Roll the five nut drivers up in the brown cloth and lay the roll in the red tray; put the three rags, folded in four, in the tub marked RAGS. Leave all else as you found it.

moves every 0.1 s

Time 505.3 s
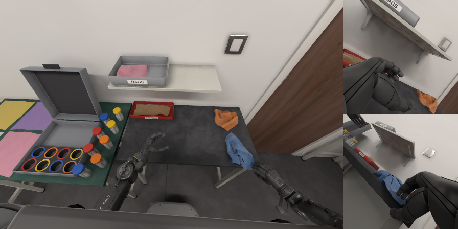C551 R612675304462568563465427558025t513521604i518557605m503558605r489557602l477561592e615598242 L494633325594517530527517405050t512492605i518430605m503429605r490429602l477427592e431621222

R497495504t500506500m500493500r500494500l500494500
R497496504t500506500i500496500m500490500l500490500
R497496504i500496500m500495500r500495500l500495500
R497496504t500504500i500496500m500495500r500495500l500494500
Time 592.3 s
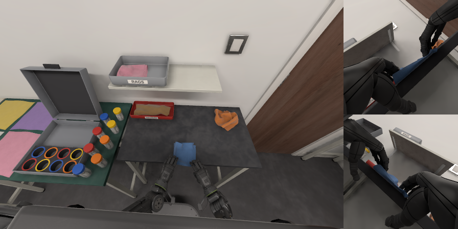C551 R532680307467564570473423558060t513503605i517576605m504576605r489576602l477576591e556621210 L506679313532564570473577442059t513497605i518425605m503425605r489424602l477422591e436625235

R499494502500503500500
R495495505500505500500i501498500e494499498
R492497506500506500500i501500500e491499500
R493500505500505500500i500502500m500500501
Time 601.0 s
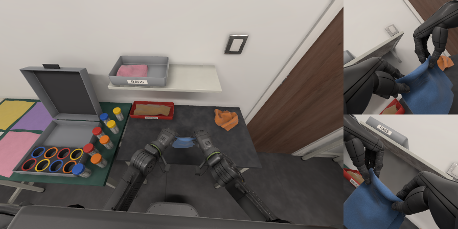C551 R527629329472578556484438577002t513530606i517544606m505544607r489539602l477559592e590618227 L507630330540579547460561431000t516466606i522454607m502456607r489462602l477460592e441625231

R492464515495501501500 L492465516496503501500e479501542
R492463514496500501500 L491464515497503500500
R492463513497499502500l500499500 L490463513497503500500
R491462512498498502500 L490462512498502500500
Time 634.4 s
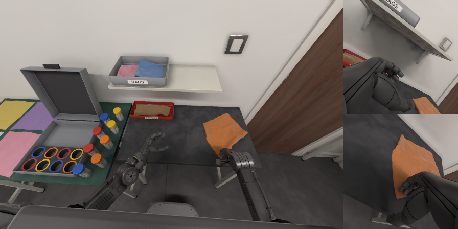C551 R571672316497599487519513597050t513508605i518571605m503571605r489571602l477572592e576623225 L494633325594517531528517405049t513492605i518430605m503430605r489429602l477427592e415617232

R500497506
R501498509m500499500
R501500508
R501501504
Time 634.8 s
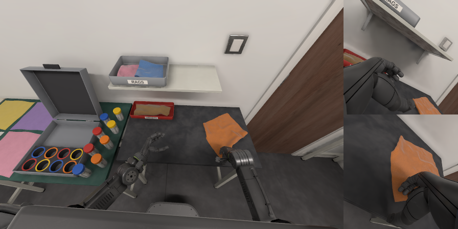C551 R571671319497599486519514597050t513508605i518570605m503571605r489571602l477572592e576623227 L494633325594517531528517405049t513492605i518430605m503430605r489429602l477427592e415617232

R500502501
R500502499
R499502496
R499502492501499500500
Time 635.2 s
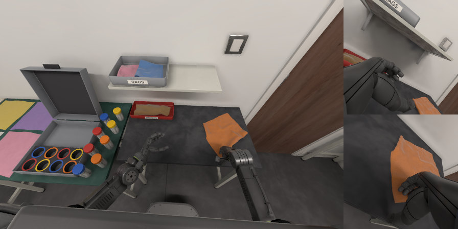C551 R571672319497599487519513597050t513508605i518570605m503571605r489571602l477572592e576623228 L494633325594517531528517405049t513492605i518430605m503430605r489429602l477427592e415617232

R499502490502499500500
R499502489
R499501489501499500500
R499502489502499499500
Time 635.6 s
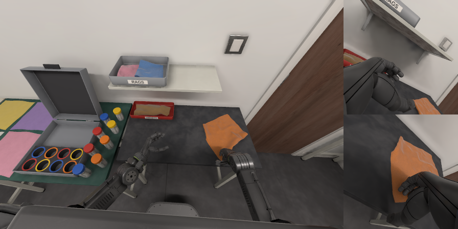C551 R571672316498599489518511598050t513508605i518571605m503571605r489571602l477572592e576623224 L494633325594517531528517405049t513492605i518430605m503430605r489429602l477427592e415617232

R499504490508499498500
R498505490513499498500
R498506489517499497500
R498507488519499497500m501499501
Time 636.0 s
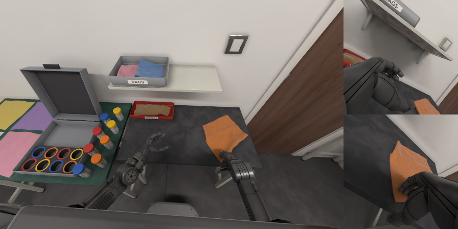C551 R571673314500600503517497599050t513508605i518571605m503571605r489571602l477572592e574621215 L494633325594517531528517405049t513492605i518430605m503430605r489429602l477427592e415617232

R498507488520498497500
R498508489521497497500
R499508489522497497500
R499508489522498497500m500497500
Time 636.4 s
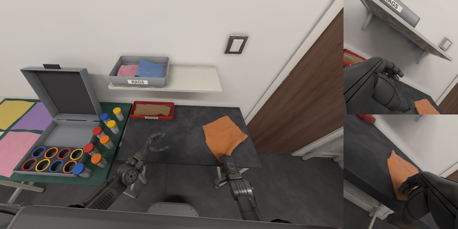C551 R570675311504597525514474596051t513508605i518570605m504573606r489571602l477572592e568618205 L494633325594517531528517405049t513492605i518430605m503430605r489429602l477427592e415617233

R499508489521498497500
R499508490520498498500m500496499
R499507491519498498500
R499507491519499498500m499497499
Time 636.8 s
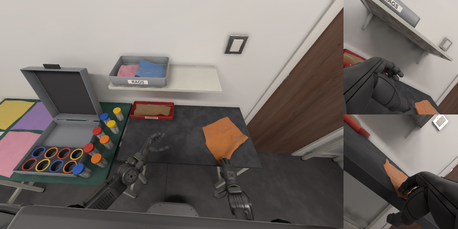C551 R570677309505585552510448585050t513508605i518570605m504571605r489571602l477572592e560617201 L494633325594517531528517405049t513492605i518430605m503430605r489429602l477427592e415617233

R499506491517499498500
R499505492515499498500
R499505492513499499500m500498500
R500504493512499499500
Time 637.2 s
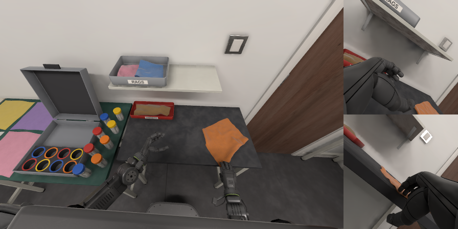C551 R570678307506574567507433574050t513508605i518571605m503570605r489571602l477572592e554618203 L494633325594517531528517405049t513492605i518430605m503430605r489429602l477427592e415617233

R500503495
hold
R500501500501500500500
hold
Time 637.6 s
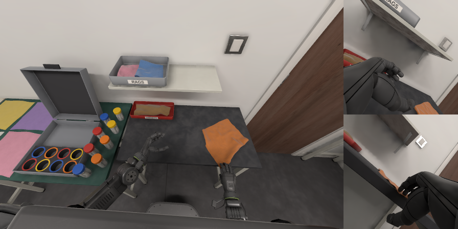C551 R569679305506568573506427568050t513508605i518571605m503570605r489571602l477572592e554618204 L494633325594517531528517405049t513492605i518430605m503430605r489429602l477427592e415617233

Rm500499500
hold
R500498501
R500496502
R499497505
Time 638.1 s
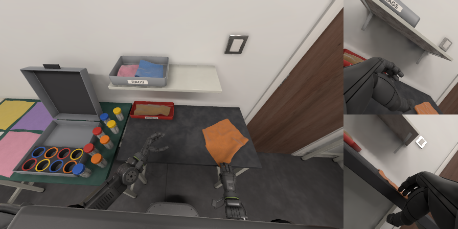C551 R569678306506568573506427568049t513508605i518570605m503570605r489571602l477572592e554618204 L494633325594517531528517405049t513492605i518430605m503430605r489429602l477427592e415617233

R498498506m500501500
R498500505
R499502502
R500503501
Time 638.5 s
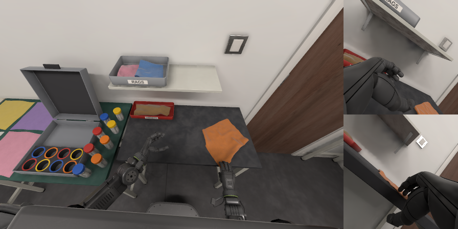C551 R569679307506568573506427568050t513508605i518570605m503571605r489571602l477572592e553619205 L494633325594517531528517405049t513492605i518430605m503430605r489429602l477427592e415617232

R501502500t500502500i500498500m500498500r500498500l500499500
R501500498t500503500m500499500r500494500l500494500
R500499497t501510499i500495500m500497500
R500498496t500503500m500496500r500497500l500498499
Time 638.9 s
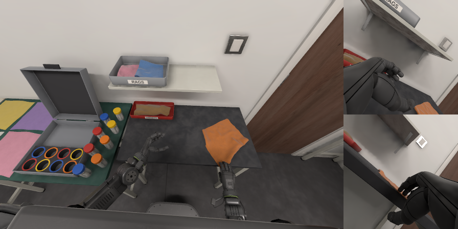C551 R569679307506568573506427568042t513514604i518569605m503569605r489566602l477567592e553619205 L494633325594517531528517405049t513492605i518430605m503430605r489429602l477427592e415617232

R500498496t500504500m500498500r500496500l500498499
R500497498t499500500i500498500m500498500r500498500l499500500
R500497501t500504500i500495500m500495500r500495500l500495500
R500496502t500504500i500495500r500495500l500494500
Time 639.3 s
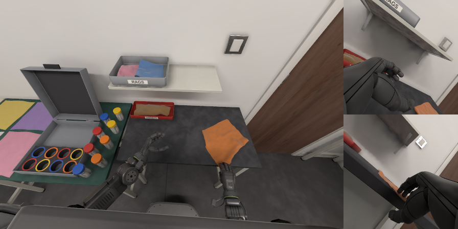C551 R569678306506568573506427568038t513515605i518566605m503566605r489563602l477566592e553618204 L494633325594517531528517405049t513492605i518430605m503430605r489429602l477427592e415617233

R501496503t500504500i500493500m500493500r500495500l500495500
R501496503t500504500r500495500l500495500
R501496503t500504500i500495500m500493500r500495500l500495500
R500496502t500504500i500494500r500495500l500495500
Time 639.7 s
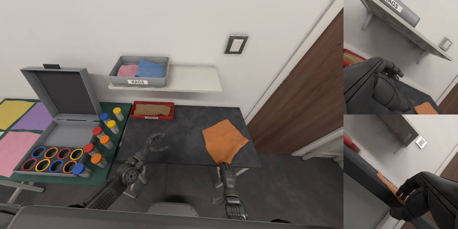C551 R569676308506568573506427568024t513521605i518558605m503557605r489556602l477557592e554618204 L494633325594517531528517405049t513492605i518430605m503430605r489429602l477427592e415617233

R500496502t500506500i500495500m500493500r500495500l500495500
R500496502i500494500r500495500l500495500
R500496502t500504500i500494500m500495500r500495500l500495500
R500496501t500505500i500494500m500495500r500494500l500495500
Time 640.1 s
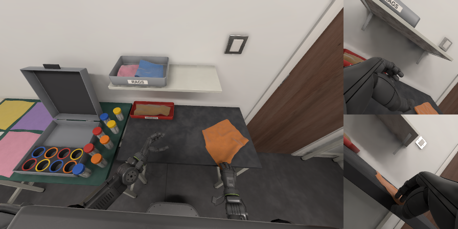C551 R569675308506568573506427568012t513526605i518551606m503551605r489550602l477551592e554618203 L494633325594517531528517405049t513492605i518430605m503430605r489429602l477427592e415617233

R500496501t500505500i500494500m500495500r500494500l500495500
Rt500505500i500494500m500495500r500494500l500495500
Rt500505500i500494500m500495500r500494500l500495500
Rt499505500i500494499m500495500r500494500l500495500
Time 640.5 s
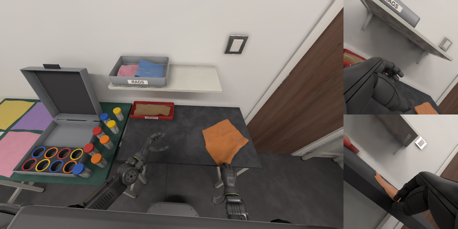C551 R569674309506568573506427568002t513531605i518545606m503546605r489544603l476546592e554618203 L494633325594517531528517405049t513492605i518430605m503430605r489429602l477427592e415617233

Rt499506500i500493498m500495500r501495500l501495500
Rt500507500i500493498m500494500l501495500
Rt500508499i500497499
Rt501510497i499495498m501496498
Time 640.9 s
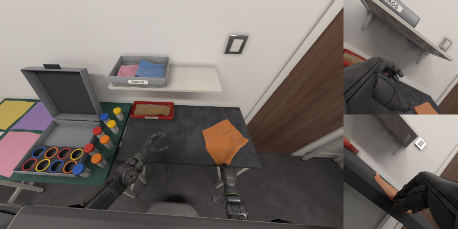C551 R569674309506568573506427568000t512533606i518543606m503543607r490539603l477540592e554618203 L494633325594517531528517405049t513492605i518430605m503430605r489429602l477427592e415617233

Rt502521493i498489495m501492496
Rt503528489i498485494m501489495
Rt503530487i498485493m501489495
hold
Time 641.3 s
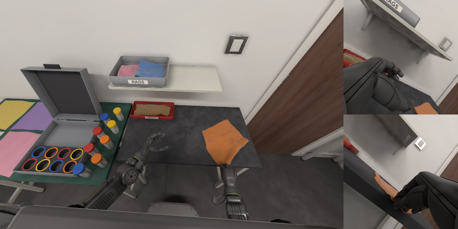C551 R569674309507568573506426567000t512535606i518543606m501541606r490538602l477540592e554618203 L494633325594517531528517405049t513492605i518430605m503430605r489429602l477427592e416617233

hold
Rt504527488
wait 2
R501497502500499500500
R501490503500497500500
R501481505501496500500
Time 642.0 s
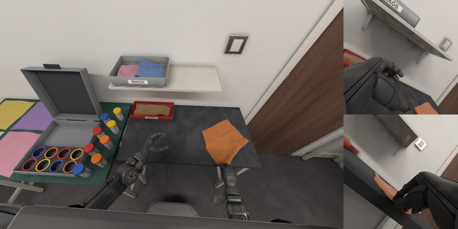C551 R569672309506568573505426568000t512536605i519543606m502541606r490538602l477540592e555618202 L494633325594517531528517405049t513492605i518430605m503430605r489429602l477427592e415617233

R500475505501495500500
R500470506502494500500
R499466509503493500500
R499462511503492501500
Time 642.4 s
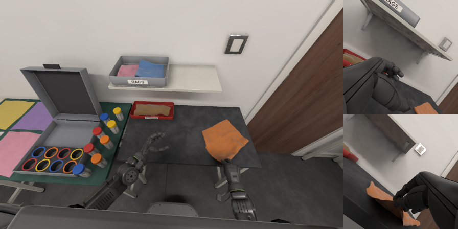C551 R569662312501566575500425566000t512536605i519543606m502541606r490538602l477540592e562616199 L494633325594517531528517405049t513492605i518430605m503430605r489429602l477427592e415617233

R498458514504491501500
R497455515504490501500
R496453515505490500500
R494452513505489500500
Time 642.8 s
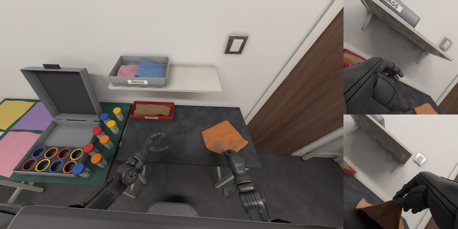C551 R567646317491563577493422563000t511536605i519542606m501541606r490538602l477540592e575613199 L494633325594517531528517405049t513492605i518430605m503430605r489429602l477427592e415617233

R493453512504488501500
R491453511503487501500
R490453511503487501500
R488453510503488501500
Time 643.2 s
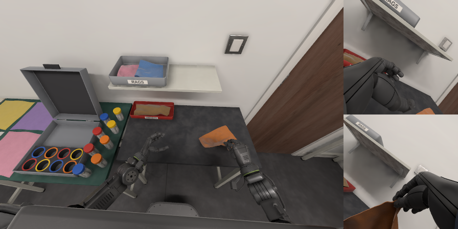C551 R564629321479560577485420558000t511537605i519542606m501541606r490538602l477540592e591608203 L494633325594517531528517405049t513492605i518430605m503430605r489429602l477427592e415617233

R487453509504488501500
R487455507504487501500
R487457506503487501500
R487459504503488501500
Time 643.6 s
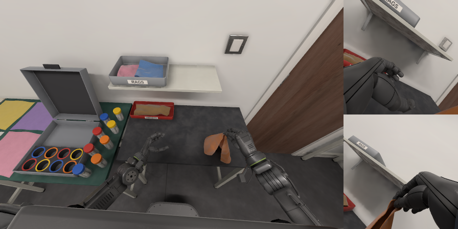C551 R559613324467557575477418552000t511537605i519542605m501541606r490538602l477540592e605601210 L494633325594517531528517405049t513492605i518430605m503430605r489429602l477427592e415617232

R487461503503489501500
R486462502503489502500
R486464501503489502500
R487466501503489502500
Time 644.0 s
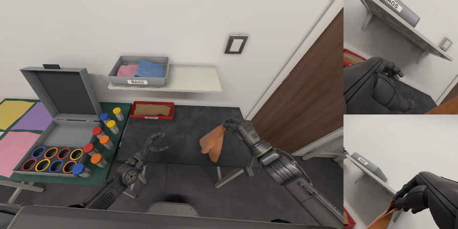C551 R555601325457554572472416547000t511537605i519542605m501541606r490538602l477540592e615594218 L494633325594517531528517405049t513492605i518430605m503430605r489429602l477427592e415617232

R489469501502490501500
R490473501502491501500
R491478501502492501500
R492481500502494501500
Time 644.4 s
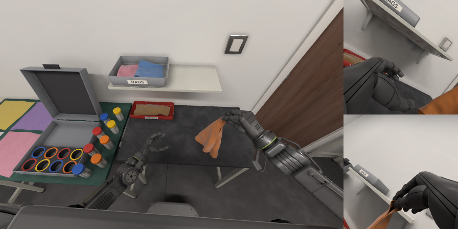C551 R550589325447552567468414541000t511537605i519542605m501541607r490538602l477540592e621587225 L494633325594517531528517405049t513492605i518430605m503430605r489429602l477427592e415617232

R494484500501495501500
R495486500501496501500
R496489500501496501500
R497492500501497501500
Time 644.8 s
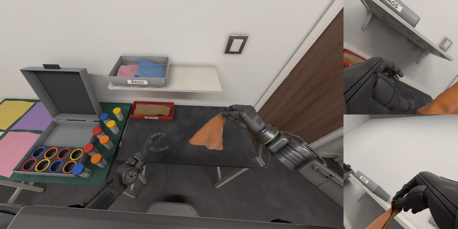C551 R548584326442550564466414538000t511537605i519542605m501541607r490538602l477540592e624583229 L494633325594517531528517405049t513492605i518430605m503430605r489429602l477427592e415617232

hold
hold
hold
hold
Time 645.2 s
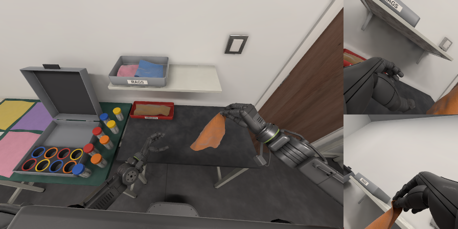C551 R548583326441550564466413537000t511537605i519542605m501541607r490538602l477540592e624583230 L494633325594518531528517405049t513492605i518430605m503430605r489429602l477427592e415617232

hold
hold
hold
hold
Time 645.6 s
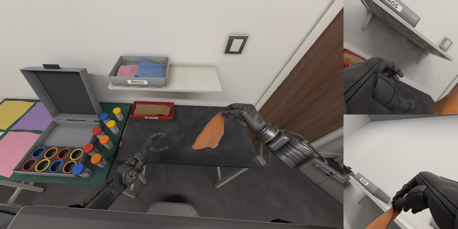C551 R548583326441550564466413537000t511537605i519542605m501541607r490538602l477540592e624583230 L494633325594518531528517405049t513492605i518430605m503430605r489429602l477427592e415617232

hold
hold
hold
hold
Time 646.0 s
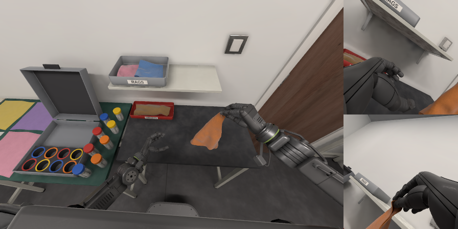C551 R548583326441550564466413537000t511537605i519542605m501541607r490538602l477540592e624583230 L494633325594518531528517405049t513492605i518430605m503430605r489429602l477427592e415617232

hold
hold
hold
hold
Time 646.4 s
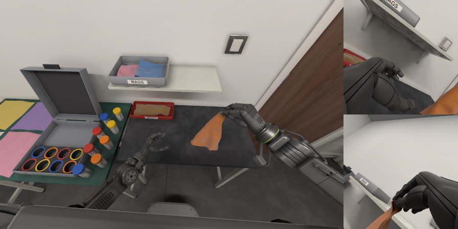C551 R548583326441550564466413537000t511537605i519542605m501541607r490538602l477540592e624583230 L494633325594518531528517405049t513492605i518430605m503430605r489429602l477427592e415617232

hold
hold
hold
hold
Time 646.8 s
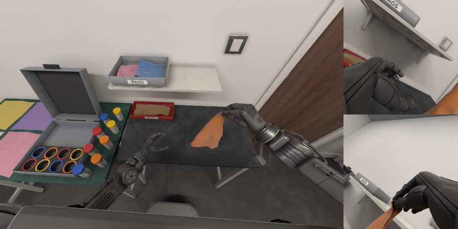C551 R548583326441550564466413537000t511537605i519542605m501541607r490538602l477540592e624583230 L494633325594518531528517405049t513492605i518430605m503430605r489429602l477427592e415617232

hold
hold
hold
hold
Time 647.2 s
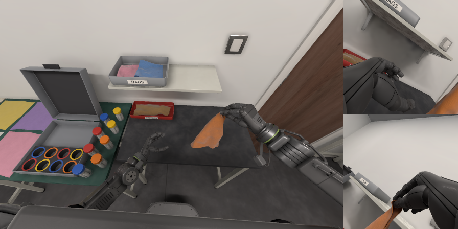C551 R548583326441550564466413537000t511537605i519542605m501541607r490538602l477540592e624583230 L494633325594518531528517405049t513492605i518430605m503430605r489429602l477427592e415617232

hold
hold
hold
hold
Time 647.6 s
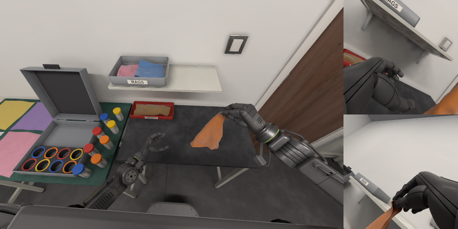C551 R548583326441550564466413537000t511537605i519542605m501541607r490538602l477540592e624583230 L494633325594518531528517405049t513492605i518430605m503430605r489429602l477427592e415617232

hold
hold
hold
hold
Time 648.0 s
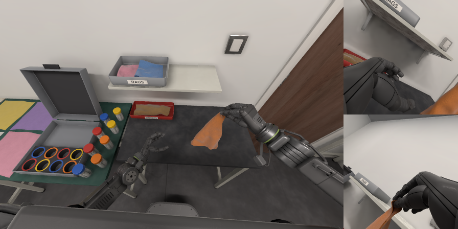C551 R548583326441550564466413537000t511537605i519542605m501541607r490538602l477540592e624583230 L494633325594518531528517405049t513492605i518430605m503430605r489429602l477427592e415617232

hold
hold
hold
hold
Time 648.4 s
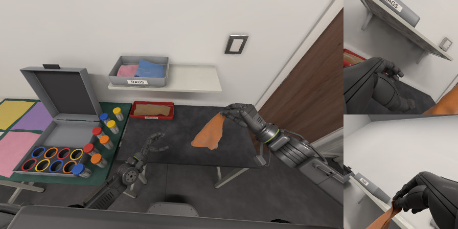C551 R548583326441550564466413537000t511537605i519542605m501541607r490538602l477540592e624583230 L494633325594518531528517405049t513492605i518430605m503430605r489429602l477427592e415617232

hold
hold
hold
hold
